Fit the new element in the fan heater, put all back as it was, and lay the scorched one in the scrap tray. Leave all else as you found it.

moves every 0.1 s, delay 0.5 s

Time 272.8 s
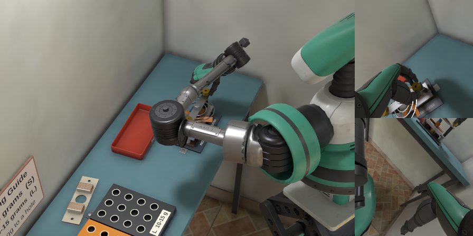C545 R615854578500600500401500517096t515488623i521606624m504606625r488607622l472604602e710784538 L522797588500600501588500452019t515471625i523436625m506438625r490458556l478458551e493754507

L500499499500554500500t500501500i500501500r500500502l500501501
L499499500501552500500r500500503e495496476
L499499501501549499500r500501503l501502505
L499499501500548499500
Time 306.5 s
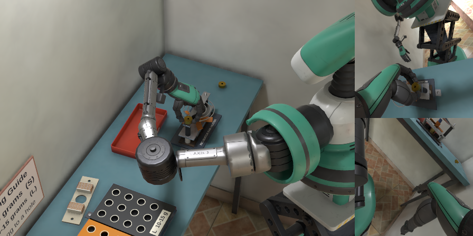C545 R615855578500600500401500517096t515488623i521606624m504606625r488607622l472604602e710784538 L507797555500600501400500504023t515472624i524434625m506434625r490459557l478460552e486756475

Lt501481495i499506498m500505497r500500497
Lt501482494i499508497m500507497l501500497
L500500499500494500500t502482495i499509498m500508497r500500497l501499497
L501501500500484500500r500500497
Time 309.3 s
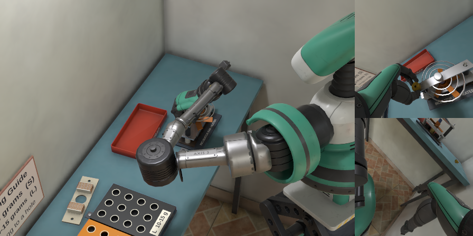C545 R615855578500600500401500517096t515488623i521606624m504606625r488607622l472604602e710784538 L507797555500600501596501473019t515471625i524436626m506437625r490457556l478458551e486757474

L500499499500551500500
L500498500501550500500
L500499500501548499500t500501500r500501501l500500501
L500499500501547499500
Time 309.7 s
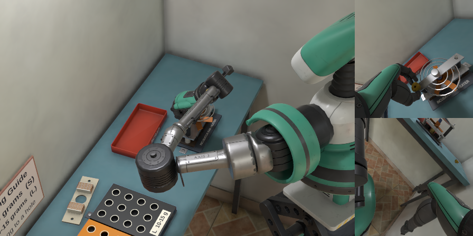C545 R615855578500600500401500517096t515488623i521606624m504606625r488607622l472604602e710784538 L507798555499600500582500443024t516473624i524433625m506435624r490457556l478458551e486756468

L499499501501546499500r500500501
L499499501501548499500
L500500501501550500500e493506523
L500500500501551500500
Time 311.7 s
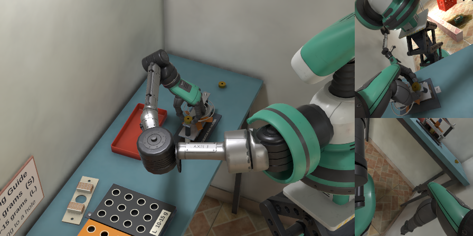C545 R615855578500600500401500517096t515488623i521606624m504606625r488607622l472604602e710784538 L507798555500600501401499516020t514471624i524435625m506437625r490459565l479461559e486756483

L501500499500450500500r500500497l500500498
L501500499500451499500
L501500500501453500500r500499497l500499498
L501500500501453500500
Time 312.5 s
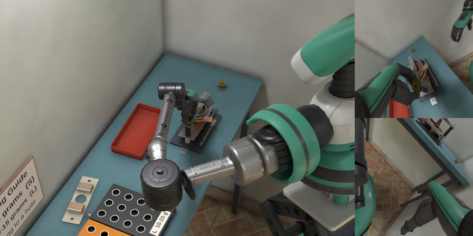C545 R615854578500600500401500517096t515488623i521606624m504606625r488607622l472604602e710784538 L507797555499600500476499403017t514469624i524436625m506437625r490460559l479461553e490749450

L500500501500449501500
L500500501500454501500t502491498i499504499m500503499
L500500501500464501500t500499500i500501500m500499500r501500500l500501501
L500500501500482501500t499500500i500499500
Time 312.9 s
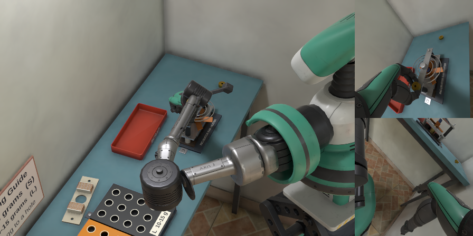C545 R615854578500600500401500517096t515488623i521606624m504606625r488607622l472604602e710784538 L507797555500600500544500410017t514469624i524436625m506437625r490459557l479460552e490750450

L500500500500505501500t500501500i500498500m500498500
L500500500500526500500t501501500i500497500m500498500e500489472
L500500500500542500500i500498500
L500500500500552500500t500500499
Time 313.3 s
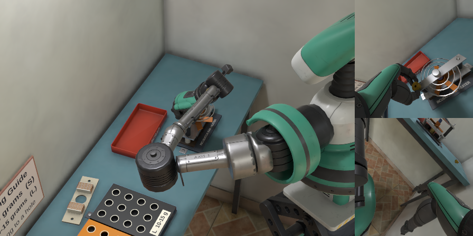C545 R615855578500600500401500517096t515488623i521606624m504606625r488607622l472604602e710784538 L507797555500600501592500460018t514470624i524436625m506438625r490458556l478459551e486755469

L500499499500555500500i500501500
L500499499501553500500
L500499500501550500500
L500499501501547499500
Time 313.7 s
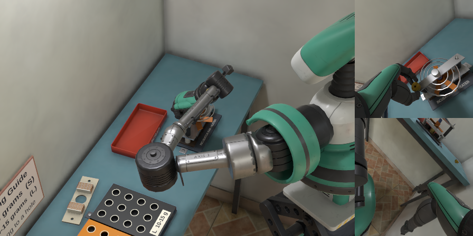C545 R615855578500600500401500517096t515488623i521606624m504606625r488607622l472604602e710784538 L507797555500600500588500452022t514472624i524434625m506435625r491458556l478460552e486755469

L500499501501546499500
L499499500501546500500
L499499500500548500500e493506521
L500500500500552499500
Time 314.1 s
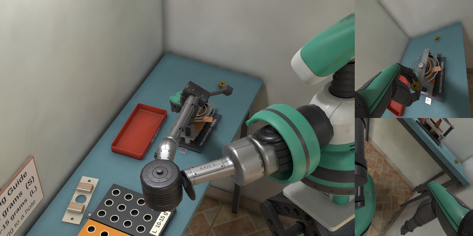C545 R615854578500600500401500517096t515488623i521606624m504606625r488607622l472604602e710784538 L507798555499600499528500404023t514472624i524433625m506434625r491458556l478460552e490749450

L501499501500555499500
L501500500500555500500e493510547
L500500500500555500500
L500499500500555501500t501501501m500499501r499501503l501500502
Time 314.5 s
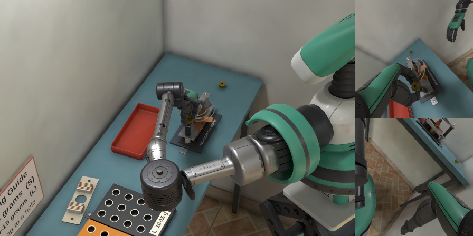C545 R615854578500600500401500517096t515488623i521606624m504606625r488607622l472604602e710784538 L507798555498600500452500412023t514473624i524434625m506434625r491458556l478460552e490750450

L500500500500548501500t501497501i500504501r499502510l501501508
L500500500499537501500t501501500i500504500e503500533
L500500500499522501500t500501500i500505500
L500499500500509501500t501496499i499502499m500502499
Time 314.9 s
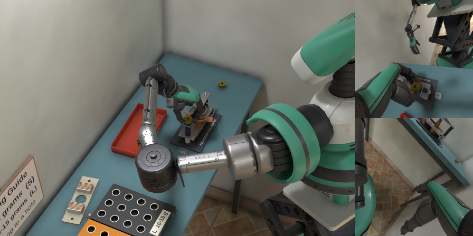C545 R615854578500600500401500517096t515488623i521606624m504606625r488607622l472604602e710784538 L507797555500600501403500474023t514473624i524434625m506434625r491458556l478460552e486754467

Lt501489498i499506498m500506498r500499498l500500499
Lt501486497i499507498m500507498r500500497l501500497
Lt501492498i499505498m500503499
L500500500500493500500t501492498i499506498r500500497l501500497
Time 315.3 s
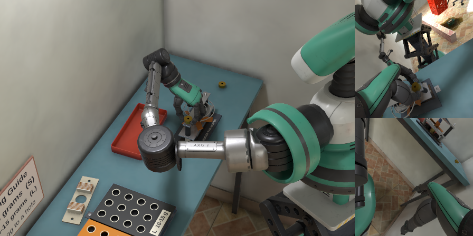C545 R615855578500600500401500517096t515488623i521606624m504606625r488607622l472604602e710784538 L507797555500600501407500537023t515473624i524436626m506433626r490460565l479461559e487756485

L500500500500482500500t501491498i499507498m500503499r500500497
L500500499500468500500t501489497l500500498
L500500499500455500500r500500497l500500498e497495460
L500500500500447500500t503488497i498508498m500504498l500499498
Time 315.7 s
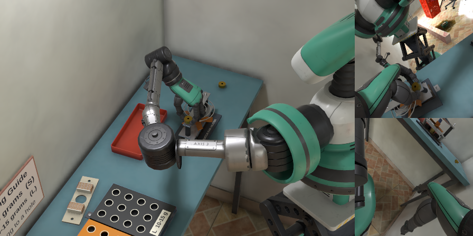C545 R615855578500600500401500517096t515488623i521606624m504606625r488607622l472604602e710784538 L507797555500600501409499540019t515471624i524436626m506437625r490460564l479461558e487756487

L500500500500445500500t504486497m500505498r500499497l500499498
L500500499501445500500t504485496i498509497m499506498l500499498
L500500499501445500500t504484495i498510497r500499498l500499498
L500500500501448499500r500499498
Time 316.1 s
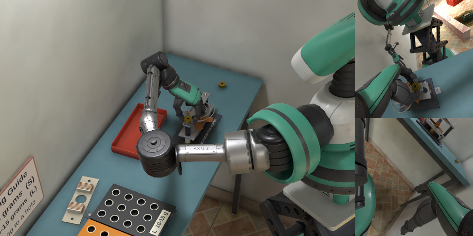C545 R615855578500600500401500517096t515488623i521606624m504606625r488607622l472604602e710784538 L507797555499600501400499506019t513471624i525437625m506437625r490460561l479461555e486756481

L500500500501452499500l500499499
L500500500500454500500
L501500500500454500500r500498499
L501500500500453500500
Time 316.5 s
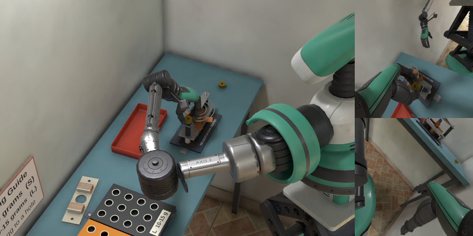C545 R615854578500600500401500517096t515488623i521606624m504606625r488607622l472604602e710784538 L507797555498600500428499431018t514470624i524437625m506437624r490459558l478460553e487752460

L500500500500451500500e494503514
L500500500500447500500
L500500500500445500500
L499500501500445500500t503487496i498509497m500505498
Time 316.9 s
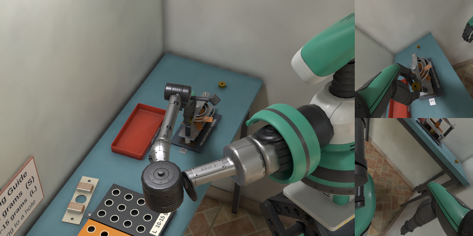C545 R615854578500600500401500517096t515488623i521606624m504606625r488607622l472604602e710784538 L507797555499600500491500400018t514470624i524436626m505437625r490459556l478458551e491749448

L499500501499454501500t501494499i499504499m500502499
L500500500498466501500t500499500i500499500m500499500
L500500500499489501500t500501500i500498500m500498500
L500500500499513500500i500497500m500498500
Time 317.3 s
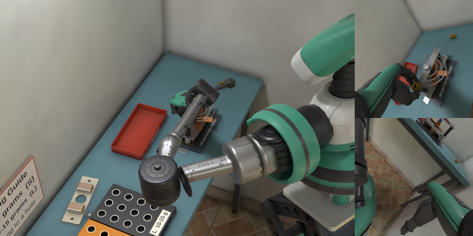C545 R615854578500600500401500517096t515488623i521606624m504606625r488607622l472604602e710785538 L507797555500600501562501421018t514470624i524436626m505437625r490457556l478458551e489750454

L499500499499533500500t501501500m500498500
L499501499499547500500
L500500499499554500500
L500499499500555500500
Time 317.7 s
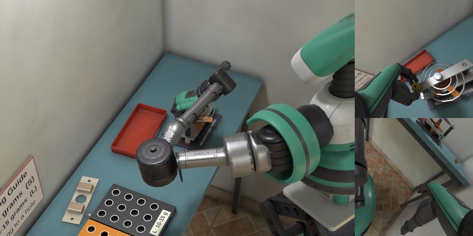C545 R615855578500600500401500517096t515488623i521606624m504606625r488607622l472604602e710785538 L507797555499600501595501469020t513472624i524436626m505436625r490457556l478458551e486756474

L500499500501552499500t500500499
L499499500501548499500t501500500i500499500r500501502l500501501
L499499500501546499500i500499500
L500499501501546500500e497498507
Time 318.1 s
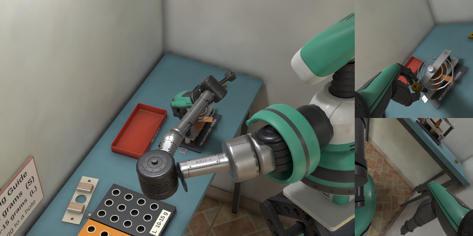C545 R615854578500600500401500517096t515488623i521606624m504606625r488607622l472604602e710785538 L507797555499600500565500424024t514473624i524434626m505434625r490457556l478458551e487753461

L500500501500547500500r500500501l501500502
L499499501500550500500m501499500r500501504
L500500500500553499500l501501505
L501500500500555499500
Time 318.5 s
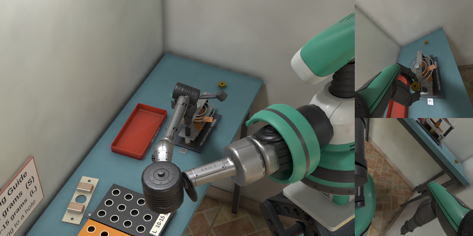C545 R615854578500600500401500517096t515488623i521606624m504606625r488607622l472604602e710785538 L507797555499600500495500400024t514473624i524433626m505434625r490458557l478459552e491749448

L501500500500555500500r500500502l500500503
L500499500500555500500r500500502l500500502
L500499500500553501500t500498501i500504500m500502501r500501504l500501503e501505550
L500500500499544501500t500496500i500506500m500504501
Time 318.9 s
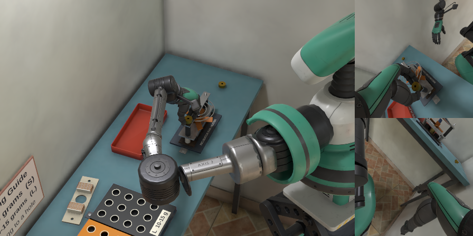C545 R615854578500600500401500517096t515488623i521606624m504606625r488607622l472604602e710785538 L507797555499600500430499428025t515473624i524432626m506434625r491459560l479459554e488750455

L500500500499530501500t501500500i500506500
L500500500499506501500t500500499i500506500m500506500
L500500500499482501500t500495499i499503499m500502499
L499500499500463501500t500487497i499505498m500504498r499500498l500499498e496495468
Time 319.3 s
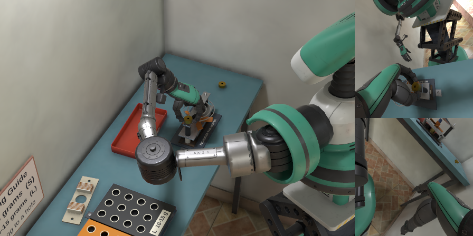C545 R615855578500600500401500517096t515488623i521606624m504606625r488607622l472604602e710785538 L507797555500600502400500502025t515473624i524432626m506433625r491459563l479460558e486755474

L499500499500451500500t502481495i498507497m500506496r500500497l501500497
L500500499500445500500t503481494i499508497m499508496
L500500500500444500500t504482495i498509497r500500497l501499497
L500500499501444500500r500500497l501499497
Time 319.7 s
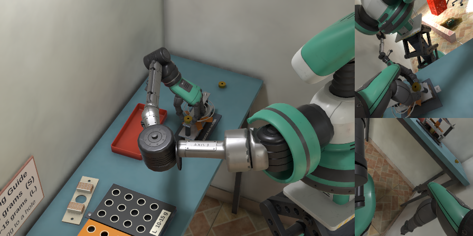C545 R615855578500600500401500517096t515488623i521606624m504606625r488607622l472604602e710784538 L507797555500600501406500534021t515474625i524437626m506437626r491460566l479461560e487756485

L500499499501445500500
L500499500501449500500r500500497l500500498
L500500500501452500500
L501500500501454500500i499510497r500499497l500500498
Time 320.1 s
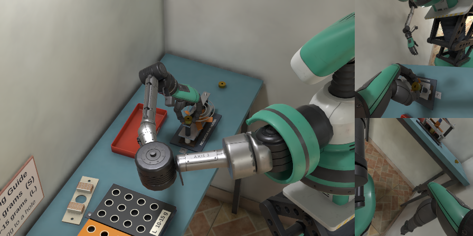C545 R615854578500600500401500517096t515488623i521606624m504606625r488607622l472604602e710785538 L507797555499600500409499459018t513470624i524437625m506437625r491460563l479461557e486754469

L501500500500455500500
L501500500500453500500
L500500500500449500500r499499499l500499498e493505522
L500500500500446500500
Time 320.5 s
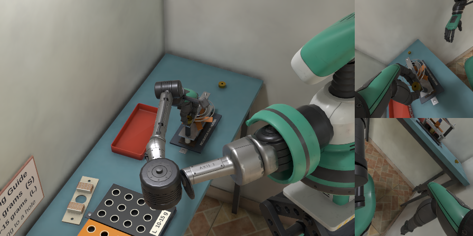C545 R615854578500600500401500517096t515488623i521606624m504606625r488607622l472604602e710784538 L507797555499600500465500406018t515470624i524437625m506438625r491460559l479460554e489750451

L500500500500445500500
L500500501500448501500t502489497i499507498m500505498e491513555
L500499501499458501500t500497500i500502500m500501500l500500501
L500499500499475501500t500501500i500499500m500499500
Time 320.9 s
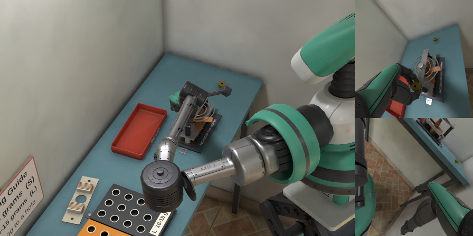C545 R615854578500600500401500517096t515488623i521606624m504606625r488607622l472604602e710784538 L507797555499600500534500406018t514470624i524437625m506438625r491459557l479460553e490749449

L500500500499499500500i500498500m500498500
L500500500499522500500t501501500i500497500m500498500r501500500
L500500499499540500500i500497500m500498500
L500500499499550500500
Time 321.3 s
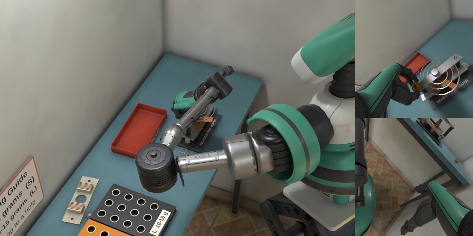C545 R615855578500600500401500517096t515488623i521606624m504606625r488607622l472604602e710784538 L507797555500600502590501456018t514471624i524437625m506438625r490459557l478459551e486754467

L500500499500555500500i500498500r500501501l501501501
L500500499500555500500t501500500m500499500r499500503l501502502
L500499500501551500500r499500504l500501504
L500499501501547499500i499500500r500501503
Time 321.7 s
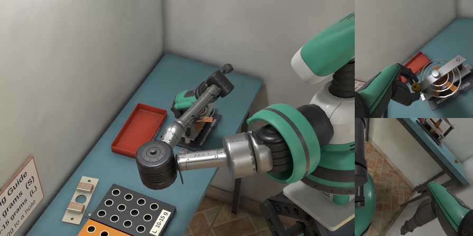C545 R615855578500600500401500517096t515488623i521606624m504606625r488607622l472604602e710784538 L507797555500600501585501448023t514473625i525435626m506435625r490459557l478459552e486754470

L499499501501546499500m501499500r500500502l500500502
L499499500501546499500r500500502l501500502
L500499500500547499500r500499503e493504520
L500500500500551500500r500500502l500500502
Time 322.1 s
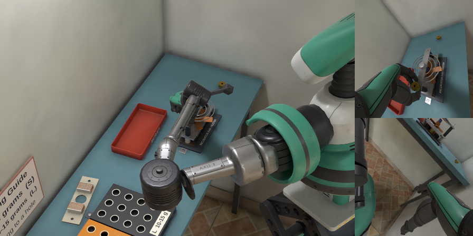C545 R615854578500600500401500517096t515488623i521606624m504606625r488607622l472604602e710784538 L507797555499600499523499403025t514474625i525433626m506434625r490459559l479461553e490749451

L500499501501554500500r500500502l500500502
L500500501500555500500r500500502
L500500501500555500500r500500502
L500499500500555500500e498504552
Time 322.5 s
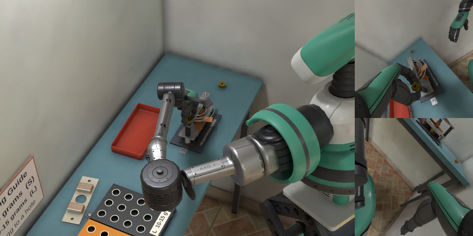C545 R615854578500600500401500517096t515488623i521606624m504606625r488607622l472604602e710784538 L507797555499600500455500410025t515473625i524433626m506433625r490459562l479461557e490749450

L500499500499550501500t500494500i500506500m500505500r500501501l500500501
L500499500499539501500
L500500500499526501500t500497500i500506500
L500500500500512501500t500496499i500502499m500501500
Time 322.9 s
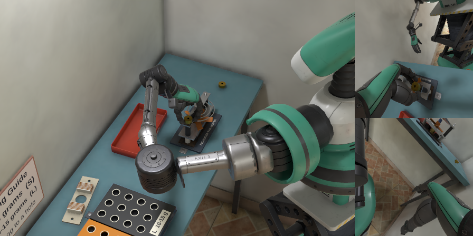C545 R615854578500600500401500517096t515488623i521606624m504606625r488607622l472604602e710784538 L507797555499600501405500470025t515474625i524433626m507433625r490459565l478461559e486753466

L500500500500503501500t500489497i499505498m500503498r500500499l501500499
Lt500482494i499508497m499506497r500500497l501500497
Lt501480494i499509497m499508497
L501500500500495500500r500500497
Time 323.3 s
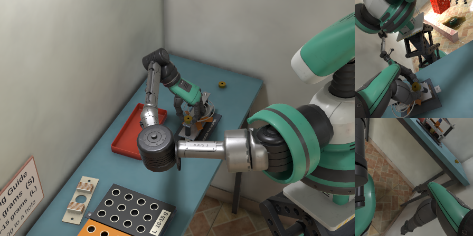C545 R615855578500600500401500517096t515488623i521606624m504606625r488607622l472604602e710784538 L507797555501600501406500535021t515472625i524436626m507436625r490460566l478461560e486755484

L501500500500484500500t500482494m500508497r500500497l501500498
L501500499500471500500r500500497l501500498
L501500500500457500500r500500497l500500498
L501500500500448500500i498508498r500500497l500500498e499492453
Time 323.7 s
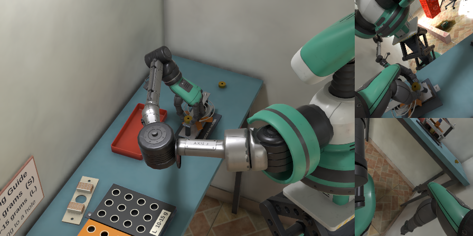C545 R615854578500600500401500517096t515488623i521606624m504606625r488607622l472604602e710784538 L507797555500600501409499540018t516470625i524437625m506436625r490460564l479461558e487755487

L500500500500446500500
L500500500501446500500t502482494r500499497l500499498
L500500500501445500500
L500500501501447499500
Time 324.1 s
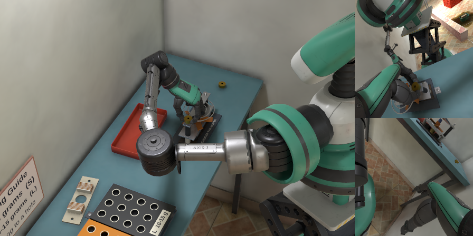C545 R615855578500600500401500517096t515488623i521606624m504606625r488607622l472604602e710784538 L507797555499600501400499510018t515470624i524438625m506436625r490460561l479461555e486755481

L500500501501450499500t503482495r499499499l500499498
L500500500500453500500
L499501500500454500500
L499501500500454500500r500498499
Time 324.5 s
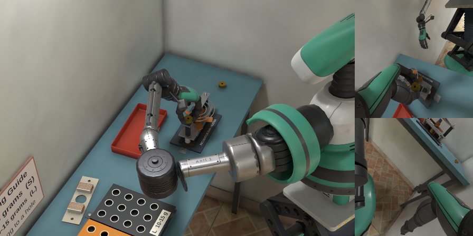C545 R615854578500600500401500517096t515488623i521606624m504606625r488607622l472604602e710784538 L507797555498600500425499434018t514470624i524438625m506436625r491460558l479460553e487752461

L499501500500452500500
L499501500500448500500e491507528
L499500500500445500500
L499500500500444500500t503484495
